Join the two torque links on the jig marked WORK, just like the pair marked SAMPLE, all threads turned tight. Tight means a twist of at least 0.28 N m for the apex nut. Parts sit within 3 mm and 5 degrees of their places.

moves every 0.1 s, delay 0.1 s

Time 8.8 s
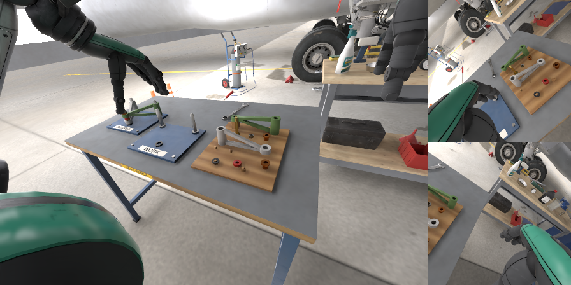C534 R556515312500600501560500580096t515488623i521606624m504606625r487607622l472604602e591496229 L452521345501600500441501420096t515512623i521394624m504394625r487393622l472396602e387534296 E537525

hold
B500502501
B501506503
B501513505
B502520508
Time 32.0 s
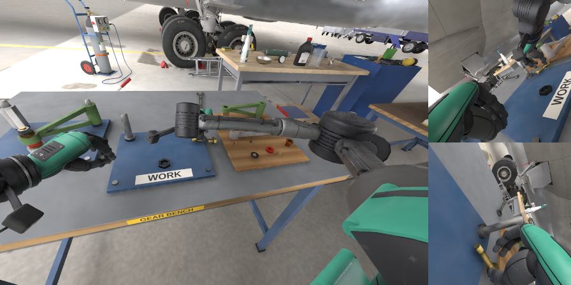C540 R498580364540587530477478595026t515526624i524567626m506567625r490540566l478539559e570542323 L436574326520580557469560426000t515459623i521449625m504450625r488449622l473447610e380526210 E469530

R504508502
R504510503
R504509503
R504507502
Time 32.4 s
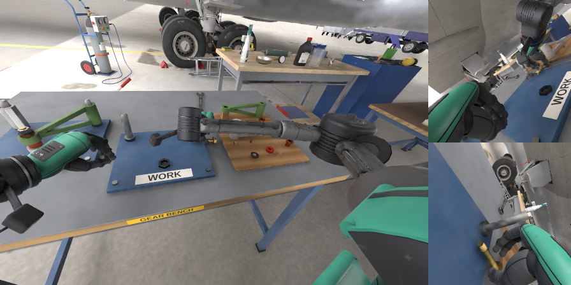C540 R499583365540587530478478595026t515526624i524567626m506567625r490540566l478539559e571543323 L436574326520580557469560426000t515459623i521449625m504450625r488449622l473447610e379526210 E469530

R503505502
R502504501
hold
R501501500
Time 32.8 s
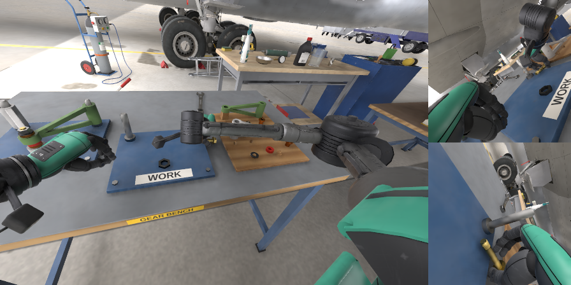C540 R500586365540587529478478595026t515526624i524567626m506567625r490540566l478539559e572544322 L436574326520580557469560426000t515459623i521449625m504450625r488449622l473447610e379526210 E469530

hold
hold
Rt500501500i500498500m500499500
Rt500505500i500494500m500495500
hold
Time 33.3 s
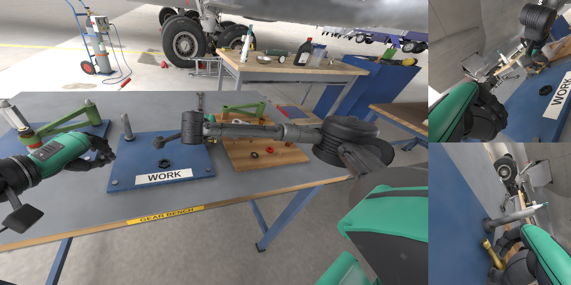C540 R501586366540587530478478595025t515526624i524566626m506567625r490540566l478539559e572544322 L436574326520580557469560426000t515459623i521449625m504450625r488449622l473447610e379526210 E469530

Rt500505500i500494500m500495500
Rt500504500i500494500m500495500
Rt500504500i500494500m500495500
Rt500504500i500493500m500495500
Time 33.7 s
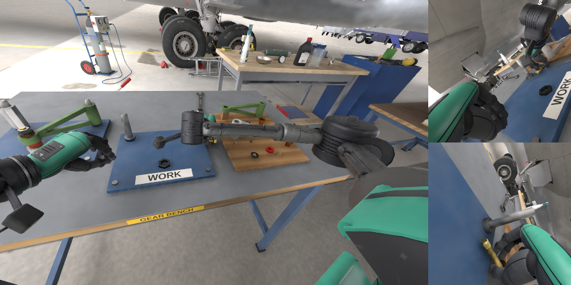C540 R501586366540587530478478595012t515532624i524558626m506560625r490540566l478539559e572544322 L436574326520580557469560426000t515459623i521449625m504450625r488449622l473447610e379526210 E469530

Rt500505500i500493499m500495500
Rt500502500i499497499m500499500
Rt501509497i498495498m500497498r500501499l501500499
Rt502517494i498493497m499494496r500500497l501500497
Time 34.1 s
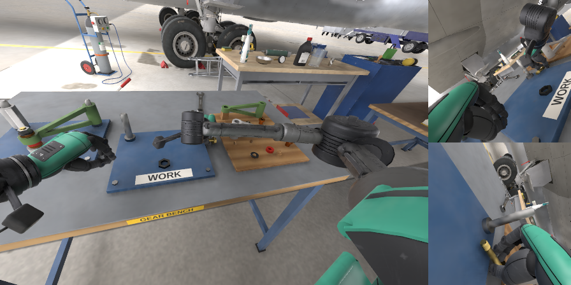C540 R501586366540587530478478595007t515533625i524554626m507557626r490540566l478539559e572544322 L436574326520580557469560426000t515459623i521449625m504450625r488449622l473447610e379526210 E469530

Rt502519493i498492497m499492496
Rt501513495i498494497m499495497r500500497
Rt501512496m500495498r500500497l500500498
Ri498493497l501500498
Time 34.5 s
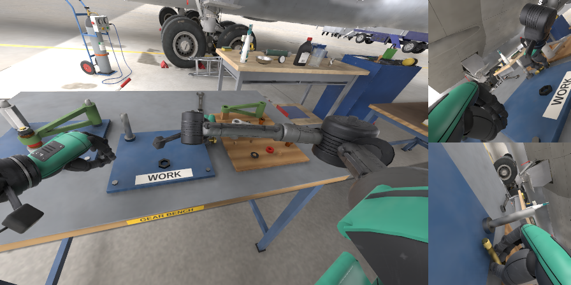C540 R501586366540587530478478595005t515535624i524554626m506557625r490540562l479539556e572544322 L436574326520580557469560426000t515459623i521449625m504450625r488449622l473447610e379526210 E469530

Rr500500497l501501498
Rr500500497l500501498
hold
Ri499494498r500501498l500500498
R499496500
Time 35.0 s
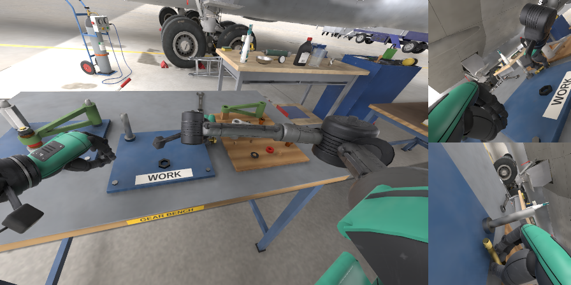C540 R501586366540587530478478595005t515535624i524554625m507557625r491540559l479540553e572544322 L436574326520580557469560426000t515459623i521449625m504450625r488449622l473447610e379526210 E469530

R499488499499500501500r499501499l500501498
R498481497498499503500
R495479493495496508500r499501499
R492482490492494512500t501514495i498493497m499494497
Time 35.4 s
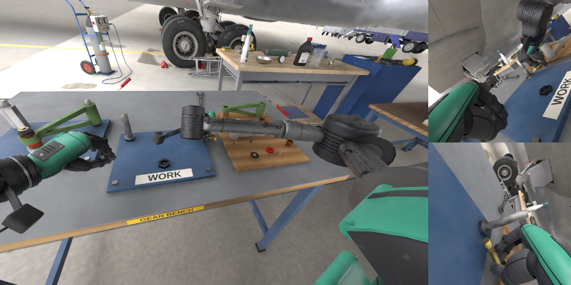C540 R500582365538588529478479595005t515535624i524554626m507557625r490541557l478541551e573543322 L436574326520580557469560426000t515459623i521449625m504450625r488449622l473447610e380526210 E469530

R490488488490494514500t501516495i498492497m499493497r500501499e514492495
R490494488490494515500t501517494i498491497m499492496r500502499
R489496488490494515500
R490496488490493515500
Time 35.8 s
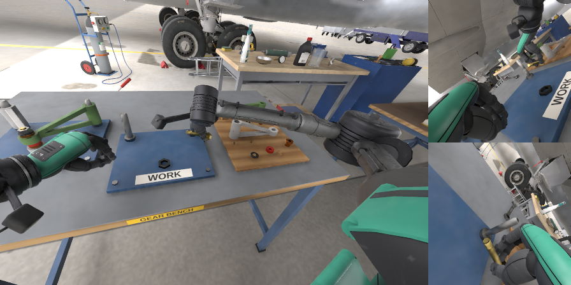C540 R495577360519596519473486595005t515536624i524554625m506557625r490542556l478541551e578540320 L436574326520580557469560426000t515459623i521449625m504450625r488449622l473447610e379526210 E469530

R490496489490493515500
R490496489490494515500
R490496489490494515500
R490497489490493515500
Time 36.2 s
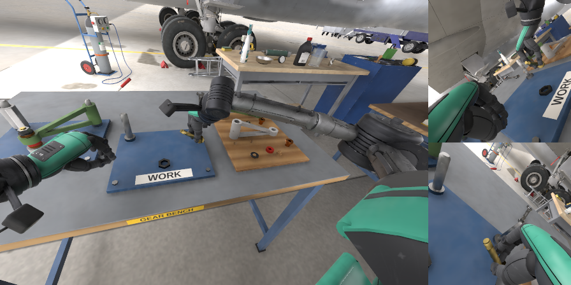C540 R490576355496600506466493594005t515536624i524554626m506557625r490543556l478541551e585540317 L436574326520580557469560426000t515459623i521449625m504450625r488449622l473447610e379526210 E469530

R490497489490493515500
R490497489490494515500
R490497489490494515500
R490498489490493515500
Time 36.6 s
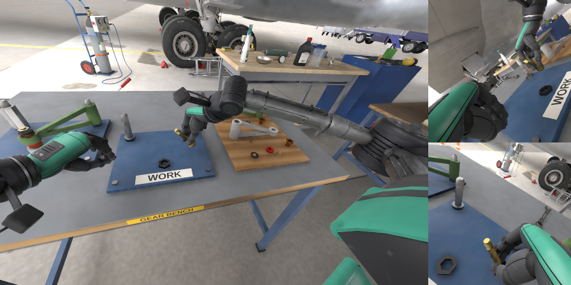C540 R484575350475596490458499591004t515536624i524554626m506557625r490543556l478541551e590539313 L436574326520580557469560426000t515459623i521449625m504450625r488449622l473447610e379526210 E469530

R490498489490493515500
R489498489490494515500
R489498489491494514500
R489498489491494515500
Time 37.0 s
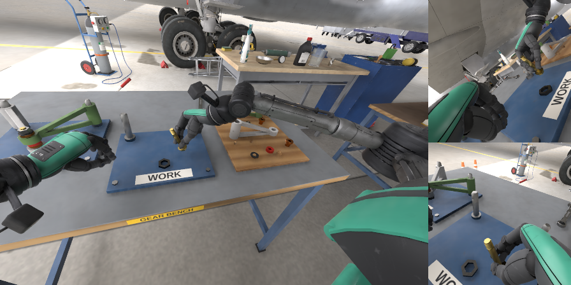C540 R479574344457586473449502586004t515536624i524554626m506557625r490543556l478541551e594539310 L436574326520580557469560426000t515459623i521449625m504450625r488449622l473447610e379526210 E469530

R489498489490493515500
R489499489490493515500
R489500489490494515500
R490503490491495513500e499505500
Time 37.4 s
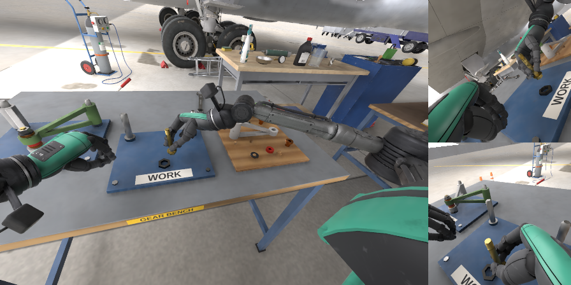C540 R474573339444571457440501580004t515536624i524553626m506557625r490543556l478541551e595541309 L436574326520580557469560426000t515459623i521449625m504450625r488449622l473447610e379526210 E469530

R493508493494496509500e498504501
R496510496497498505500
R499507498
hold
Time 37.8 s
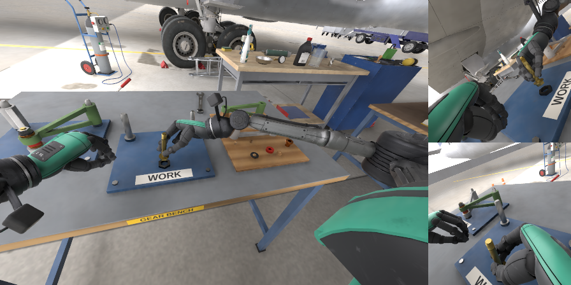C540 R470575336437558448436500577004t515536624i524553625m506557625r490543556l478541551e594543309 L436574326520580557469560426000t515459623i521449625m504450625r488449622l473447610e379526210 E469530

hold
hold
hold
hold
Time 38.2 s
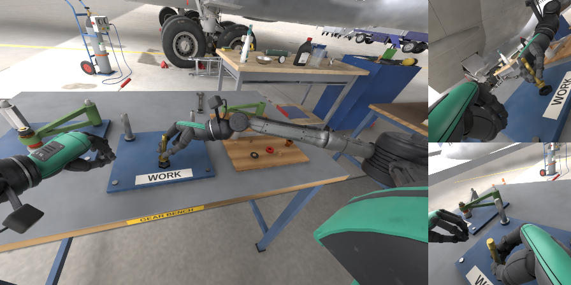C540 R470576335437558448436500577004t515536624i524553625m506557625r490543556l478541551e594544309 L436574326520580557469560426000t515459623i521449625m504450625r488449622l473447610e379526210 E469530

hold
R500500499500504499500
R500501498501508497500
R500501497502512495500
R500502496502515495500
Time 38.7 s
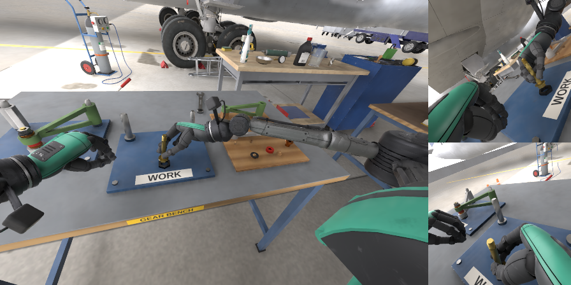C540 R470576335435560453442501581004t515536624i524553625m506557625r490543556l478541551e595542309 L436574326520580557469560426000t515459623i521449625m504450625r488449622l473447610e379526210 E469530

R500502496502517495500
R499502497502517495500
R499501498502515496500
R499501499502511497500
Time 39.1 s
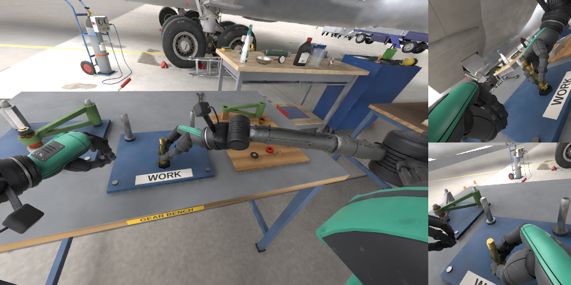C540 R470578335431566471463502593004t515536624i524553625m506557625r490543556l478541551e596541308 L436574326520580557469560426000t515459623i521449625m504450625r488449622l473447610e379526210 E469530

R499500499501506498500
hold
R500500500
hold
hold
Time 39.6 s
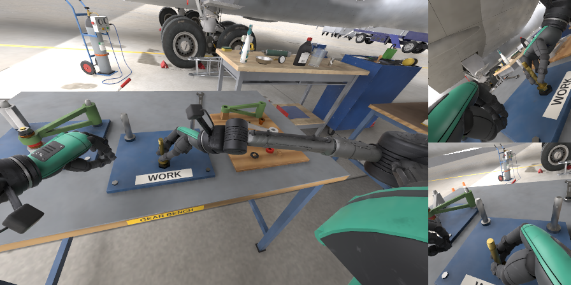C540 R470578335430568477470501595004t515536624i524553625m506557625r490543556l478541551e595543309 L436574326520580557469560426000t515459623i521449625m504450625r488449622l473447610e379526210 E469530

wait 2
R501500501501499500500
R501502501
R500503500
R500504499
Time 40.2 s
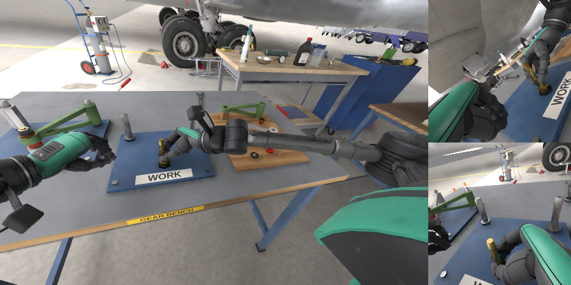C540 R470579335431568477469501595004t515536624i524553625m506557625r490543556l478541551e595543308 L436574326520580557469560426000t515459623i521449625m504450625r488449622l473447610e379526210 E469530

R500504500
R500503500
hold
hold
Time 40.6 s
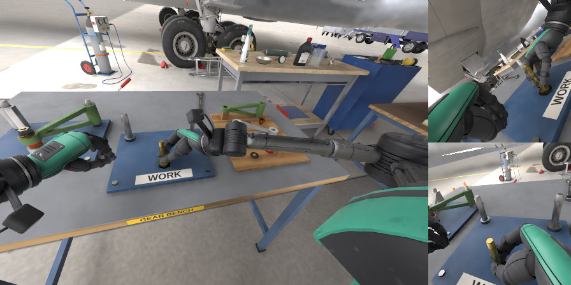C540 R470580335431568477469501595004t515536624i524553625m506557625r490543556l478541551e595543308 L436574326520580557469560426000t515459623i521449625m504450625r488449622l473447610e379526210 E469530

Rt501513496i498494498m500494498
R500498499t500504499i499498499m500498499
Rt500499500i500501500m500501500
Rt500499500m500501500
R500499500t500498500i500502500m500502500
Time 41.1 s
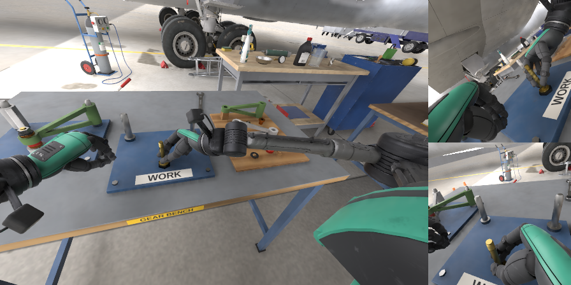C540 R470580335431568477469501595006t514535624i524554626m506558625r490543556l478541551e595543308 L436574326520580557469560426000t515459623i521449625m504450625r488449622l473447610e379526210 E469530

R500497500t500498500i500503500m500502500
R500489500t501495500i500507500m500506500r500499501l500499501
R501478500t501490500i500514500m500511500r500500503l501498503
R503465502t501487500i500517500m500514500r500499504l500498505
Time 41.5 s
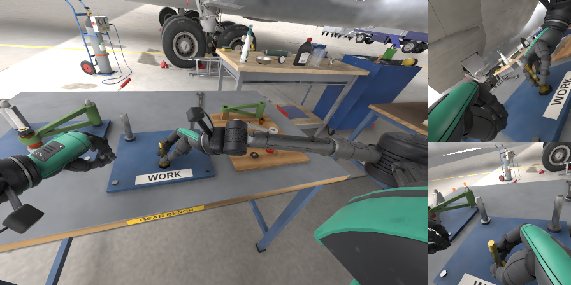C540 R470578335431568477469501595012t514532624i524557625m506561625r490543556l478541551e595543308 L436574326520580557469560426000t515459623i521449625m504450625r488449622l473447610e379526210 E469530

R507457505500500498500t500491500m500510500r500497504l500499503
R516457510502500495500t500495500r500498506l500500502
R525464516503500492500l501500502
R533476522503500489500r500500504
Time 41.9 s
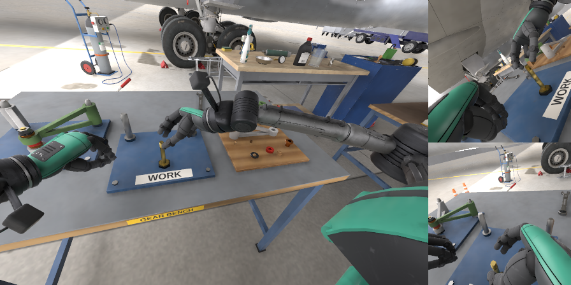C540 R473562337433571478469501595038t515520624i524574625m506574625r490540562l478539555e597538308 L436574326520580557469560426000t515459623i521449625m504450625r488449622l473447610e380526210 E469530

R538488526503501487500
R541496527504501486500l500500502
R542500527504501486500r500500501
R542502528505500486500l500500502
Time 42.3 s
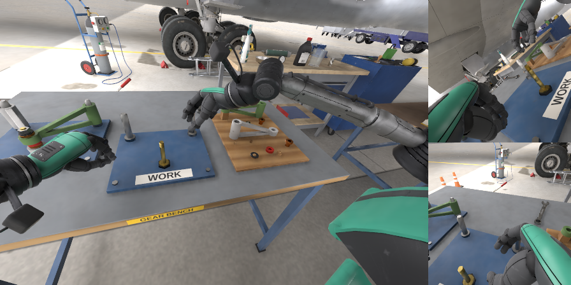C540 R489556347446582482471501596040t515519624i524574625m506574625r490540565l479539557e601533303 L436574326520580557469560426000t515459623i521449625m504450625r488449622l473447610e379526210 E469530

R542502528505500486500
R542503528504501486500
R542503528504501486500
R541502527505501486500
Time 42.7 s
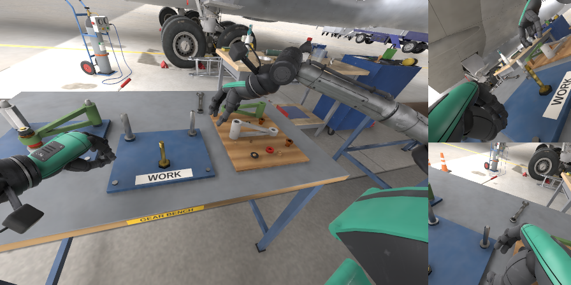C540 R508557359464592488472501596040t515519624i524574625m506574625r490540566l478539559e605531299 L436574326520580557469560426000t515459623i521449625m504450625r488449622l473447610e379526210 E469530

R541502527505501485500
R541503527505501485500
R541504528505501486500
R540506526504501487500
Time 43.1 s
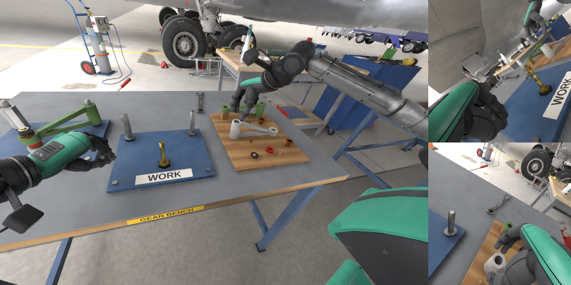C540 R526559371483598495473501596040t515519624i524574625m506574625r490540566l478539559e606530298 L436574326520580557469560426000t515459623i521449625m504450625r488449622l473447610e379526210 E469530

R535509523504500488500
R522513514503500492500
R509515506
R502510501
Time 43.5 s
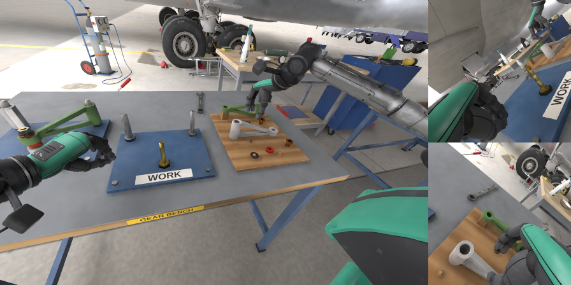C540 R540563381499600500473500596040t515519624i524574625m506574625r490540566l478539559e606530297 L436574326520580557469560426000t515459623i521449625m504450625r488449622l473447610e379526210 E469530

hold
hold
R500509499t500503500i500497500m500498500
R500519498500500499500t500505500i500495500m500495500
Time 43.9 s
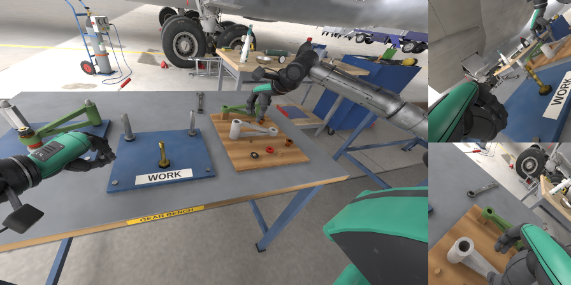C540 R541565381500600500473500596040t515519624i524574625m506574625r490540566l478539559e606530297 L436574326520580557469560426000t515459623i521449625m504450625r488449622l473447610e379526210 E469530

R500521498t500505500i500495500
R499517499t500504500i500495500m501495500
R500513500t500504500i500495500m501495500
R500508500t500504500i500495500
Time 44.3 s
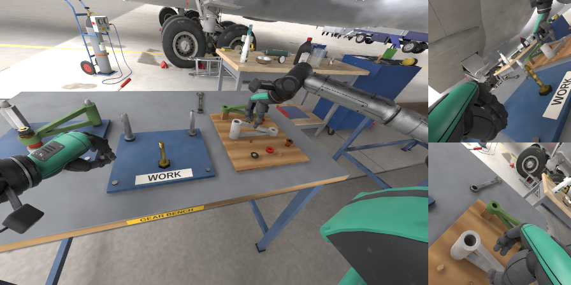C540 R541573380501600500473500596029t515525624i524569625m506569625r490540566l478539559e607530296 L436574326520580557469560426000t515459623i521449625m504450625r488449622l473447610e379526210 E469530

R500504500t500504500i500494500m500495500
Rt500504500i500494500m500495500
Rt500504500i500494500m500495500
Rt500504500i500494500m500495500
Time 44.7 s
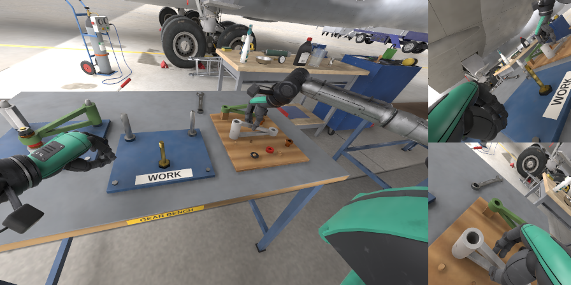C540 R541576381501600500473500596019t515529624i524562626m507563625r490540566l478539559e607530296 L436574326520580557469560426000t515459623i521449625m504450625r488449622l473447610e379526210 E469530

Rt500504500i500494500m500495500
Rt500505500i500499499m500495500
Rt499500500m500495500
Rt500506498i499495498m499498499
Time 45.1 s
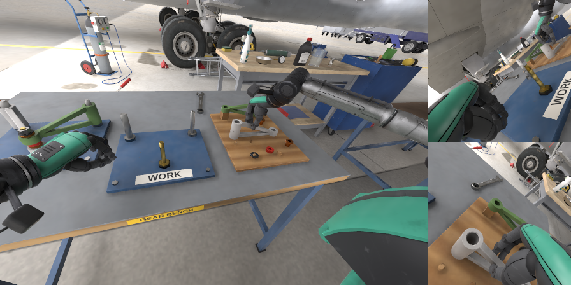C540 R541575381501600500473500596011t515532625i524558626m507558626r490540566l478539559e607530296 L436574326520580557469560426000t515459623i521449625m504450625r488449622l473447610e379526210 E469530

Rt501514496i498490498m499495497r500501498l501500498
Rt502523492i498487497m499491495r500500497
Rt503524491i497487496m499490495l501500497
R500498500t503525491i497487495m499490495r500500497
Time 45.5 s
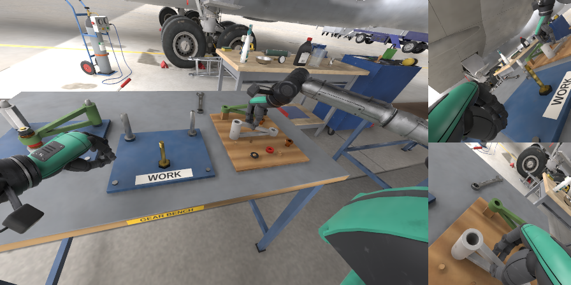C540 R541575381500600500473500596009t515532625i524556626m506557625r490541565l479539558e607530296 L436574326520580557469560426000t515459623i521449625m504450625r488449622l473447610e379526210 E469530

R500489500r500500497l501500498
R500477500r500500497l501500498
R497462499500501500500r500500497l500500498
R493452497500502500500
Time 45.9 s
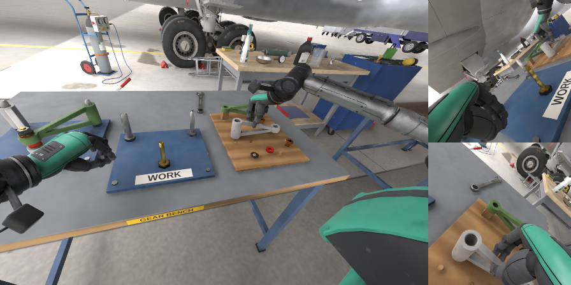C540 R541572380500600500473500596008t515533625i523556626m505557625r490540561l479539555e607530296 L436574326520580556469560426000t515459623i521449625m504450625r488449622l473447610e379526210 E469530

R484452494500504500500r500501497l500500498
R474458492500507500500e483503523
R464467489500510500500
R457474486501512500500r500501498l500501499
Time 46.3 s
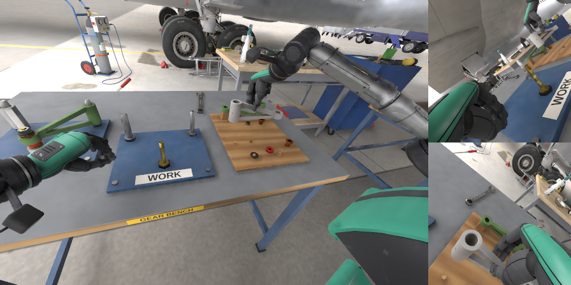C540 R534554378500600499479501598008t515533625i523556626m505557625r490541558l479539553e602531303 L436574326520580557469560426000t515459623i521449625m504450625r488449622l473447610e379526210 E469530

R452484484500513500500
R451488484500514500500
R450490484500514500500r499501499l500501499
R450492483500513500500
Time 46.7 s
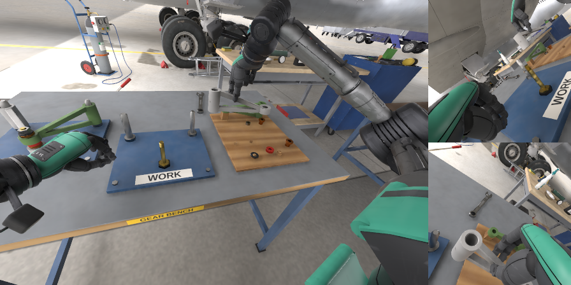C540 R516546372500600500498500600008t515533625i523556626m505557625r490541557l479540552e587533315 L436574326520580557469560426000t515459623i521449625m504450625r488449622l473447610e380525210 E469530

R450494483499513500500e450491522
R449495483499514500500e451480517
R450496483500514500500e451474512
R450498483500514500500e452472507
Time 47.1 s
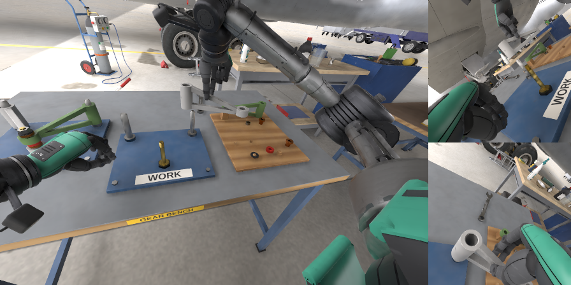C540 R494543365500600499518501598008t515533625i523556626m505557625r490542556l478541551e566529325 L436574326520580557469560426000t515459623i521449625m504450625r488449622l473447610e380525210 E469530

R450499484500514500500e451470502
R450501484500514500500e450469497
R450502483500514500500e446474493
R450503483500514500500e444478488
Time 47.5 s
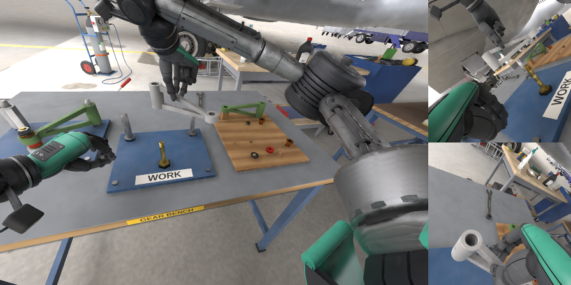C540 R473543359501600500538500592008t515533625i523556626m505557625r490542556l478541551e545517326 L436574326520580557469560426000t515459623i521449625m504450625r488449622l473447610e380525210 E469530

R450503483500513500500e443482483
R453502484500512501500e446487480
R469507488500509501500e463491484
R485510494e483496492
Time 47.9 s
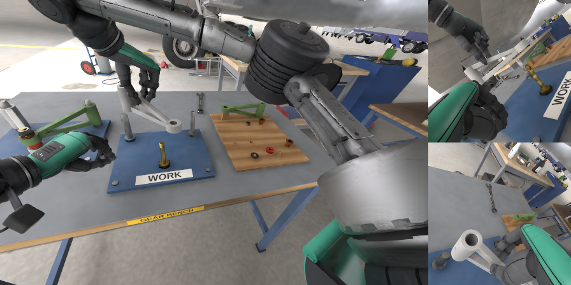C540 R452545352501600499555500583008t515533625i523556626m505557625r490542556l478541551e522509320 L436574326520580557469560426000t515459623i521449625m504450625r488449622l473447610e380525210 E469530

R497506499e496497497
R501503500500500500500e500499499
hold
hold
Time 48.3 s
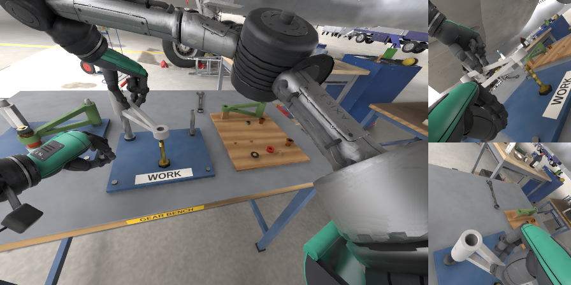C540 R448548351500600500559500581008t515533625i523556626m505557625r490542556l478541551e517508317 L436574325520580556469560426000t515459623i521449625m504450625r488449622l473447610e380525210 E469530

hold
hold
R500501500502502502500
R500504500504503503500e503498501
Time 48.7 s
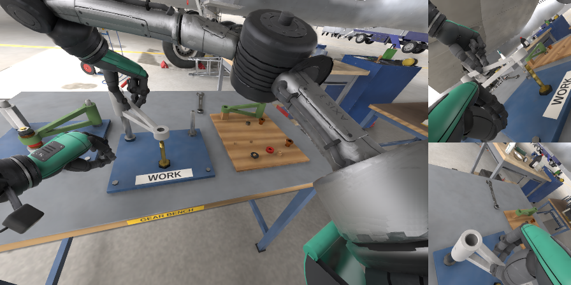C540 R448549351501600500559500581008t515533625i523556626m505557625r490542556l478541551e517508317 L436574326520580557469560426000t515459623i521449625m504450625r488449622l473447610e380525210 E469530

R500506499e503496501
R501506500t502524491r500501500l500501500e502495498
hold
hold
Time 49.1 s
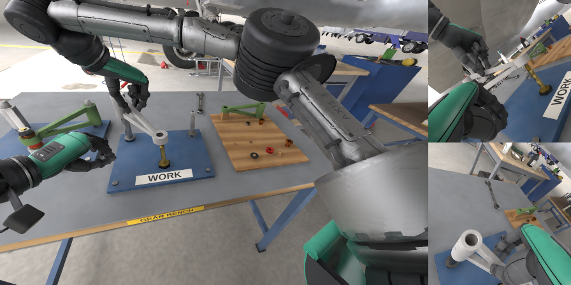C539 R448552351498600503561498579008t514533625i523556626m505557625r490542556l478541551e518507317 L436574326520580557469560426000t515459623i521449625m504450625r488449622l473447610e380525210 E469530

R500498499
hold
hold
hold
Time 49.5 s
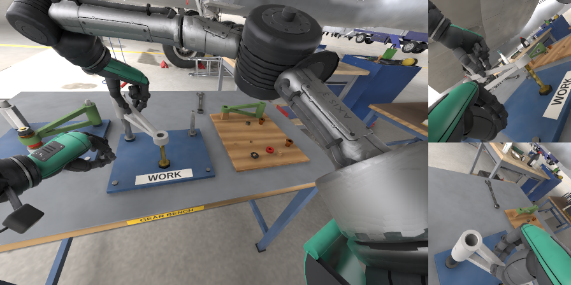C540 R448552351498600503561499579008t514533625i523556626m505557625r490543556l478542551e518507317 L436574326520580557469560426000t515459623i521449625m504450625r488449622l473447610e380525210 E469530

R500503500
R500508499
R501513499
R501515500
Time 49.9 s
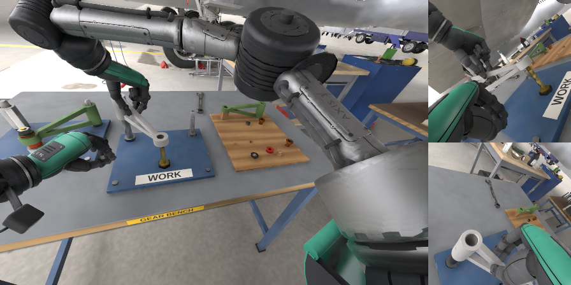C540 R448554351498600503561499579008t514533625i523556626m505557625r490543556l478542551e518508317 L436574326520580557469560426000t515459623i521449625m504450625r488449622l473447610e380525210 E469530

R500517500
R500516499
R500509499
hold
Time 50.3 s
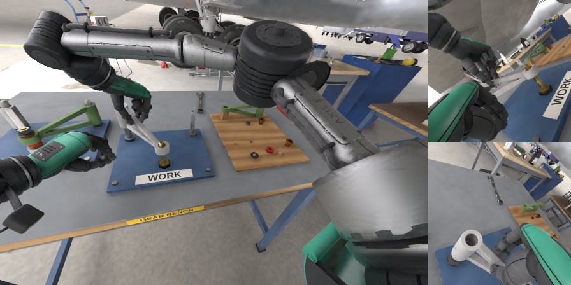C540 R448561351498600503561499579008t514533625i523556626m505557625r490543556l478542551e518511319 L436574326520580557469560426000t515459623i521449625m504450625r488449622l473447610e380525210 E469530

hold
hold
R501503499
R501508499
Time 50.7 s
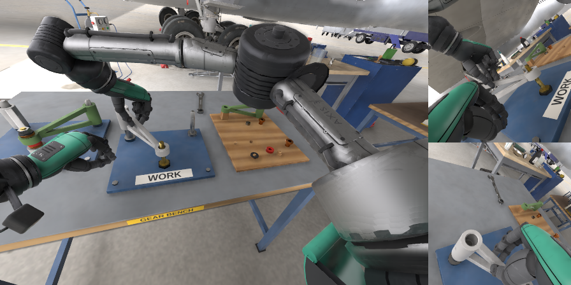C540 R448562351498600503561499579008t514533625i523556626m505557625r490543556l478542551e518512319 L436574326520580557469560426000t515459623i521449625m504450625r488449622l473447610e380525210 E469530

R500513499
R500516499
R500518499e499505501
R500516500
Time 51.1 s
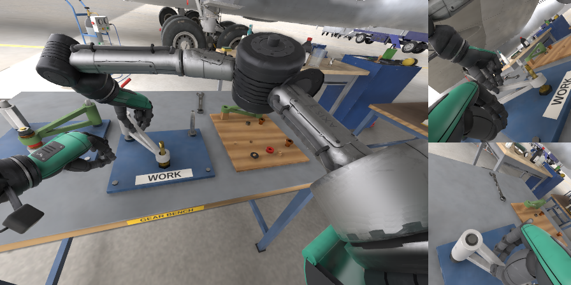C540 R448568351498600503561498579008t514533625i523556626m505557625r490543556l478542551e518514320 L436574326520580557469560426000t515459623i521449625m504450625r488449622l473447610e380525210 E469530

R500509499
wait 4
R501499500
hold
hold
